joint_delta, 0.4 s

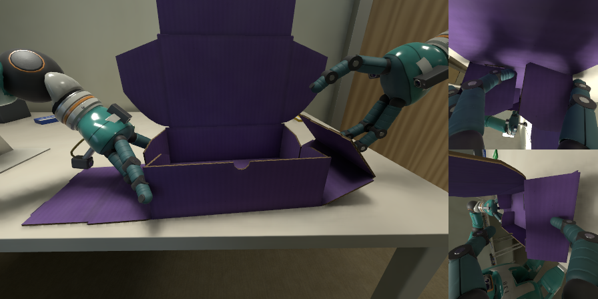R joints 58 75 -36 98 -50 59 -74, 503 -180 122, 5 84 -54, 6 -54 -84, 103, tips 0 -55 145, 12 52 146, -12 77 142. L joints 58 60 -41 102 -78 58 43, 481 101 22, 0 -73 -68, 99 9 -10, 126, tips 0 89 139, 12 -22 144, -12 -107 124. Torso joints 412. Base. Head 0 24. Camera 191 -1 196, 91 0 -41, 0 -100 0

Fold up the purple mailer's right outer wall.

R490485505494513495484483t500500500i500496501m500469506 L501495488495487502505496t500495503i500498502m500501500 B500500500
